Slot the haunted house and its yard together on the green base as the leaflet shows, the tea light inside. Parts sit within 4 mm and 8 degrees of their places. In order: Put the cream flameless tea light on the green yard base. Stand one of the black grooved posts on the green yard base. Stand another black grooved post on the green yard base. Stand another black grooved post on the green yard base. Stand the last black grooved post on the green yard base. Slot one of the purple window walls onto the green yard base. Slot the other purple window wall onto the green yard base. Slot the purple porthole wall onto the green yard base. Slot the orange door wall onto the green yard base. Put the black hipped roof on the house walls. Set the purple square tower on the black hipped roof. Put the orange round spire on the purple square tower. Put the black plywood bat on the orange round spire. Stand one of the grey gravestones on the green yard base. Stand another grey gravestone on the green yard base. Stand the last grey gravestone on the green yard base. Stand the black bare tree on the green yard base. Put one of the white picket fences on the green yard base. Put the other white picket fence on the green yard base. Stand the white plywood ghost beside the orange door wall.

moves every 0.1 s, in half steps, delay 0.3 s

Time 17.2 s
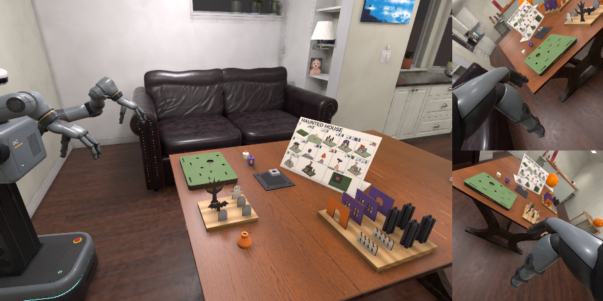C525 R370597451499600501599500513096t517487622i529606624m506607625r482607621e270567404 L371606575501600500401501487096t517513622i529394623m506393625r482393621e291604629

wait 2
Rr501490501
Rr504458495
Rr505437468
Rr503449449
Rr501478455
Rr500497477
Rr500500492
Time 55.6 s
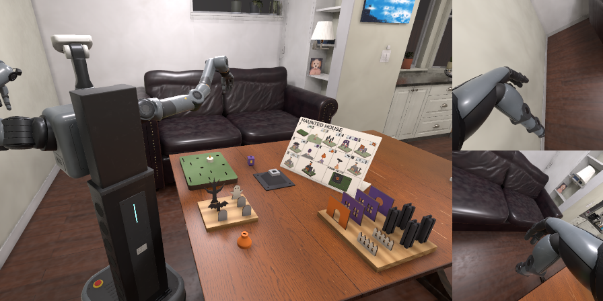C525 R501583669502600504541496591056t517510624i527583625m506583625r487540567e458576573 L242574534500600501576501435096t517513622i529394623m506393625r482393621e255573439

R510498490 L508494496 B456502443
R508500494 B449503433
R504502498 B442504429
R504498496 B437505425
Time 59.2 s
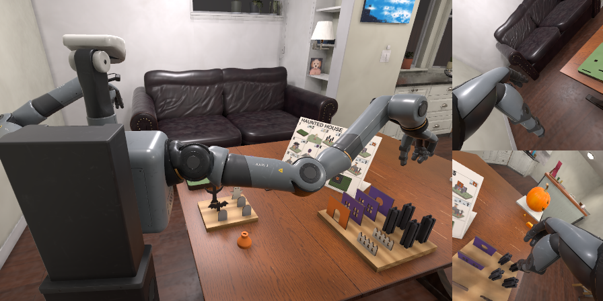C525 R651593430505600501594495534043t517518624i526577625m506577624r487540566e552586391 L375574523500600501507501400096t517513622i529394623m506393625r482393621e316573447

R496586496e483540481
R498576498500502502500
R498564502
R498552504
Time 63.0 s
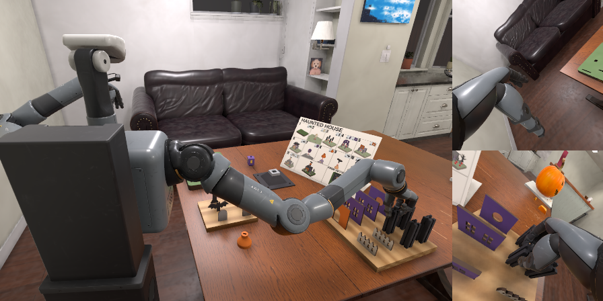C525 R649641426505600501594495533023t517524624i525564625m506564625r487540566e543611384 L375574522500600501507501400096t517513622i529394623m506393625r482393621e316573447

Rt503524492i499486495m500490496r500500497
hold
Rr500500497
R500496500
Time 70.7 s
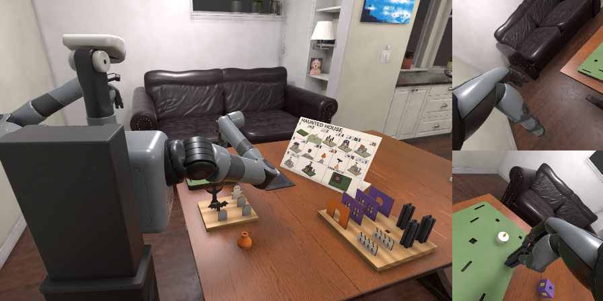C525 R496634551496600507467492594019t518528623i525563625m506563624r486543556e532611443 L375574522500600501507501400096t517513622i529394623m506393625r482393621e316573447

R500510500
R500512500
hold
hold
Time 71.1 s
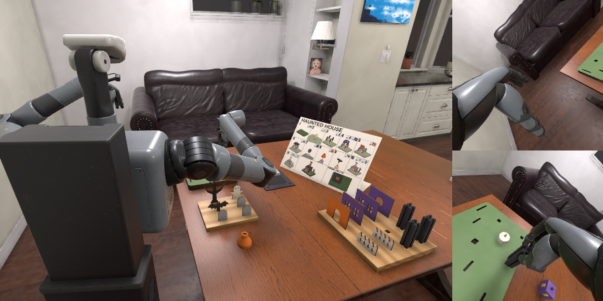C525 R496634551495600504465495594019t518528623i525563625m506563624r486543556e531610444 L375574523500600501507501400096t517513622i529394623m506393625r482393621e316573447

hold
R500502498
R500506498
R500508500
R500508500
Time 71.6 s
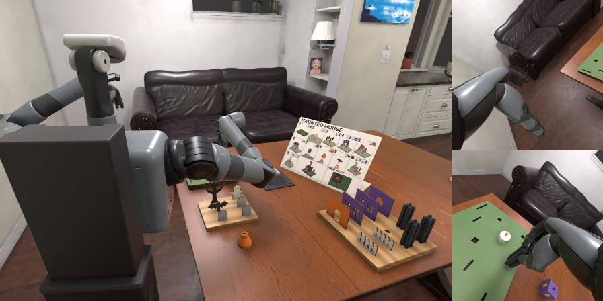C525 R496636551495600504465495594019t518528623i525563625m506563624r486543556e531611444 L375574523500600501507501400096t517513622i529394623m506393625r482393621e316573447

R500506500
hold
Rt504533486
hold
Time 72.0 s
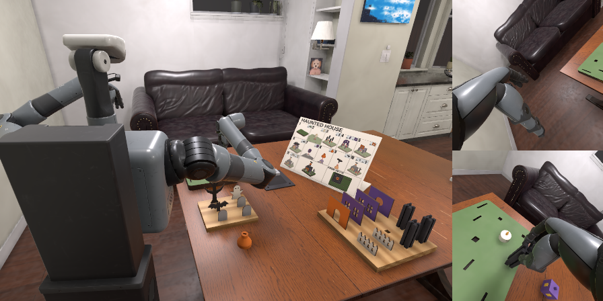C525 R496638551495600504465495594019t518528623i525563625m506563624r486543556e531611443 L375574523500600501507501400096t517513622i529394623m506393625r482393621e316573447

Rt503526491i499484494m500489495
R500498500t501509498i500494499m500496499
R500496500t501500500i500501500m500501500
Rt501499500
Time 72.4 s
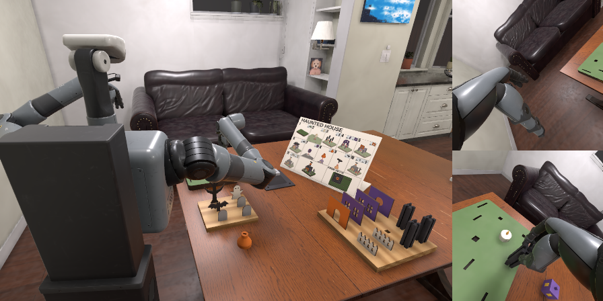C525 R496638551495600504465495594019t517528623i525563625m506563624r486543556e531611443 L375574523500600501507501400096t517513622i529394623m506393625r482393621e316573447

Rt500499500i500502500m500502500
Rt500499500i500502500m500502500
R500496500t500496500i501507500m500506500r500499502
R500486500t499490500i501511499m500511500r500499505
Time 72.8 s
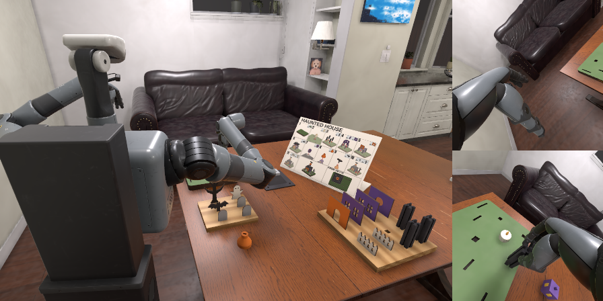C525 R496638551495600504465495594023t518525623i525565625m506565624r486543556e531611444 L375574523500600501507501400096t517513622i529394623m506393625r482393621e316573447

R500474498i501510499m500510500r500499505
R502456498500502500500t499494500m500507500r500499505
R506442492500508500500t500498500r500499505
R529442471500518500500r500499505
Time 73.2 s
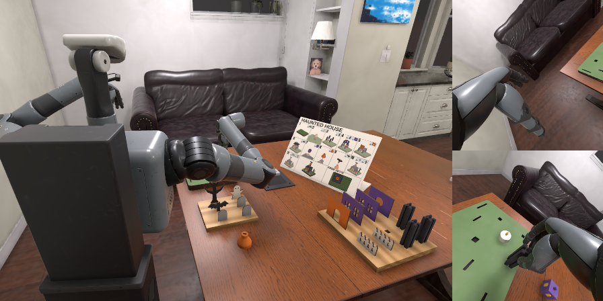C525 R496636551495600504465495594034t518521623i526572625m506571624r487542558e531611444 L375574523500600501507501400096t517513622i529394623m506393625r482393621e316573447

R554452450498526500500
R571464435498528500500
R577474431500526500500
R581482430500524500500
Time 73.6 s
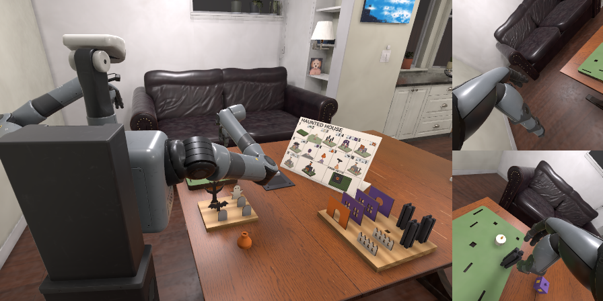C525 R499626549495600504471495596046t517515623i526578624m506578624r487541565e534608443 L374574523500600501507501400096t517513622i529394623m506393625r482393621e316573447

R581486432498524500500
R581488432498522498500
R583490432498522498500
R583492432498520500500
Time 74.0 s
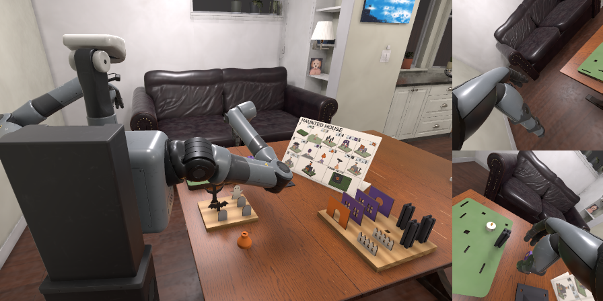C525 R515619535496600506491494599047t517515623i526578624m506578624r487540566e543606428 L375574522500600501507501400096t517513622i529394623m506393625r482393621e316573447

R585494432498520500500
R583494430498520500500
R583496428498520500500
R583496426498520500500
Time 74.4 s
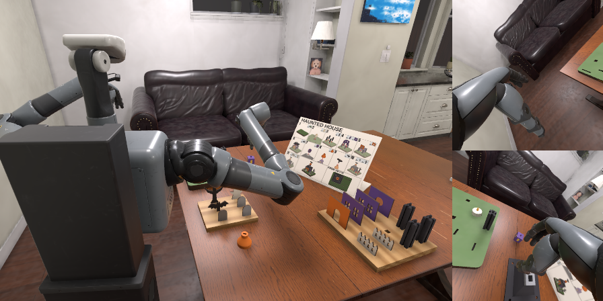C525 R533617520498600506508494600047t517515623i526578624m506578624r487540566e547607412 L375574522500600501507501400096t517513622i529394623m506393625r482393621e316573447

R583498426498520498500
R583498428498520498500
R583500428498520500500
R583500426498520500500
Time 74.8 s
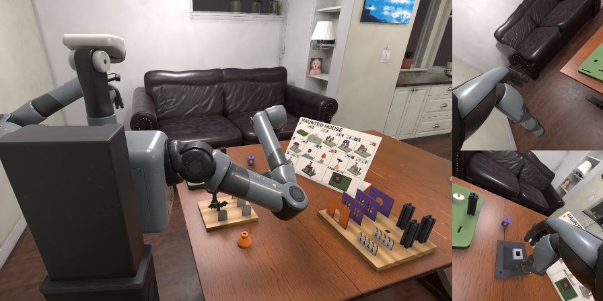C525 R551615504498600506522495597047t517515623i526578624m506578624r487540566e546610399 L375574522500600501507501400096t517513622i529394623m506393625r482393621e316573447

R583500426498520500500
R585500426498520500500
R583502428498518498500
R583502428498518498500
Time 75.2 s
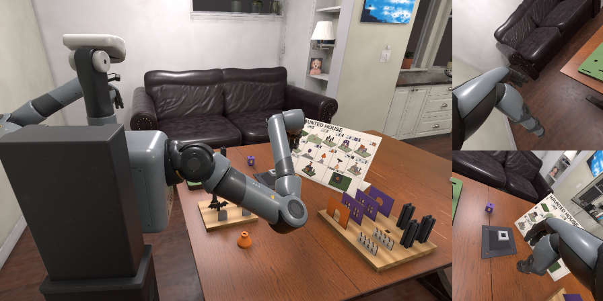C525 R568614489500600506536495593047t517515623i526578624m506578624r487540566e543614388 L375574523500600501507501400096t517513622i529394623m506393625r482393621e316573447

R581502428498520500500
R581502428498520500500
R583504428498520498500
R581504430500520498500
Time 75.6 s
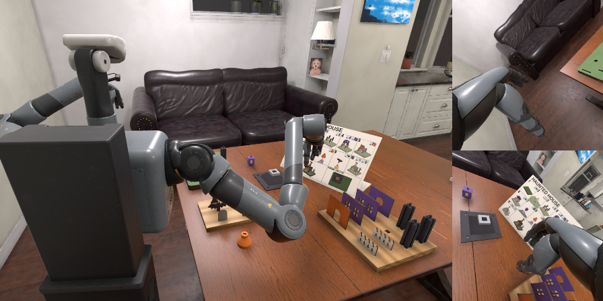C525 R586615473501600505549495587047t517515623i526578624m506578624r487540566e540615382 L375574522500600501507501400096t517513622i529394623m506393625r482393621e316573447

R581504428500520500500
R581506428500520500500
R581506428498520498500e507482486
R581508428498520498500
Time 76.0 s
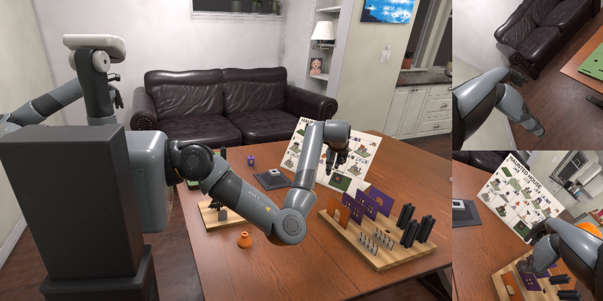C525 R604615457502600504561495579047t517515623i526578624m506578624r487540566e539615378 L375574522500600501507501400096t517513622i529394623m506393625r482393621e316573447

R581508428498522498500
R581510428500522500500
R581510430500522498500
R581514430498524498500
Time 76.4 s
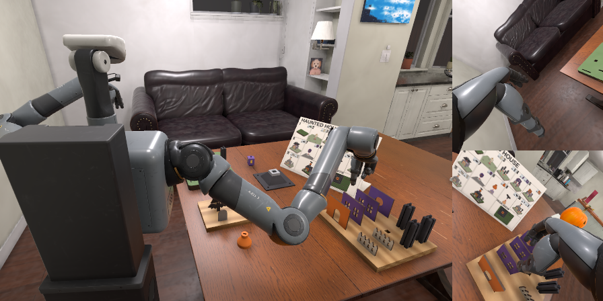C525 R621617441502600504572496569047t517515623i526578624m506578624r487540566e541611375 L375574522500600501507501400096t517513622i529394623m506393625r482393621e316573447

R577518431498524498500
R573520435498524498500
R565522443498524498500
R552528456498524498500
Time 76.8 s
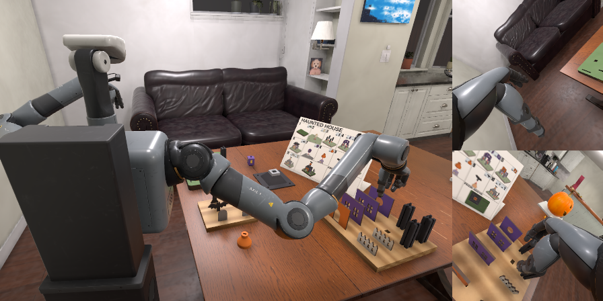C525 R639619425503600503583496556047t517515623i526578624m506578624r487540566e543607376 L375574522500600501507501400096t517513622i529394623m506393625r482393621e316573447

R537534470500522498500
R521536485500514498500
R506532496500506498500
R500520500
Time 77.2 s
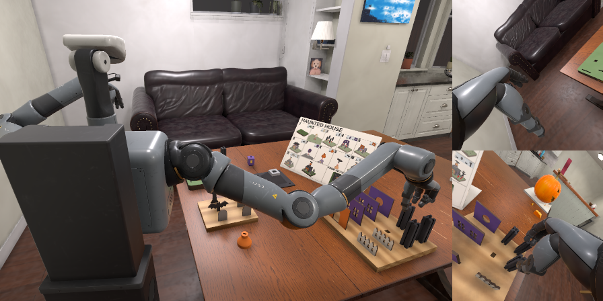C525 R652624413503600501591497541047t517515623i526578624m506578624r487540566e547602380 L375574522500600501507501400096t517513622i529394623m506393625r482393621e316573447

hold
hold
hold
R498508494498502500500t500501500i500499500m500499500
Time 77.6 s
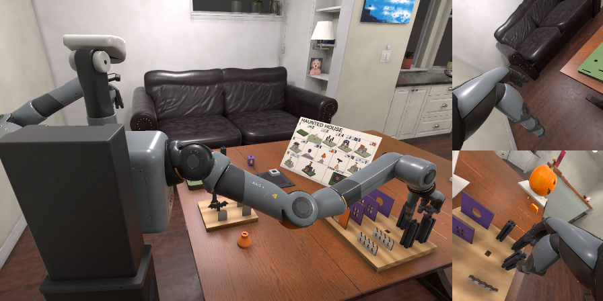C525 R655631411504600501594496534047t517515623i526578624m506578624r487540566e546603381 L375574523500600501507501400096t517513622i529394623m506393625r482393621e316573447

R498518490t500510499i500496500m500496499r500500499
R500528492t500502500i500498500m500498500r500500501
R500534496t500506500i500497500m500497500r500499500
R500536500t501517497i499491499m500491498r500500498
R500536500t500503500i500498500m500498500r500500499
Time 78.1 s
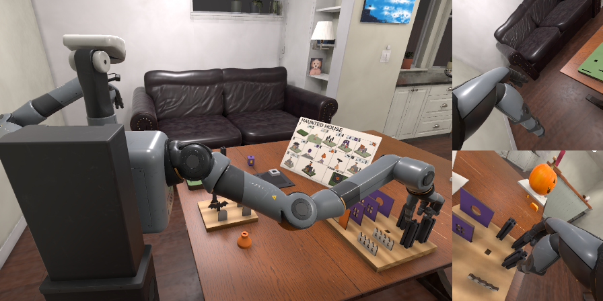C525 R655633410504600501594496534043t517517623i526577624m506577624r487540566e546604380 L375574523500600501507501400096t517513622i529394623m506393625r482393621e316573447

R500522500t500495501m500501501r500500501
Rt500489502i500504501
Rt500494501
Ri500501500m500501500
